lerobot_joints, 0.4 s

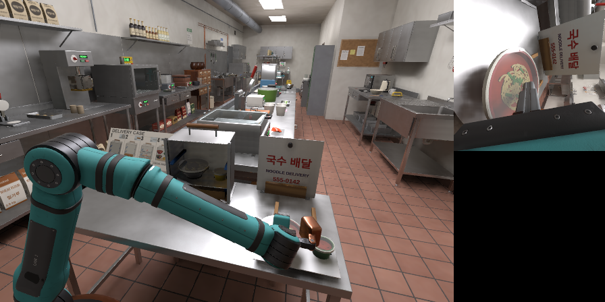R joints 91 18 99 70 69 -21, 242 -778 103, 87 -19 -45, 44 -9 89, 0. Base. Camera -412 -630 634, 93 5 -36, 6 -100 1
{"j1.pos": 91.0, "j2.pos": 17.7, "j3.pos": 99.1, "j4.pos": 69.9, "j5.pos": 69.0, "j6.pos": -20.5, "grip.pos": 0, "forward.pos": 0.0, "left.pos": 0.0, "turn_left.pos": 0.0}

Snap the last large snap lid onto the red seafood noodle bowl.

{"j1.pos": 91.0, "j2.pos": 18.1, "j3.pos": 99.7, "j4.pos": 70.0, "j5.pos": 68.5, "j6.pos": -21.1, "grip.pos": 0, "forward.pos": 0.0, "left.pos": 0.0, "turn_left.pos": 0.0}
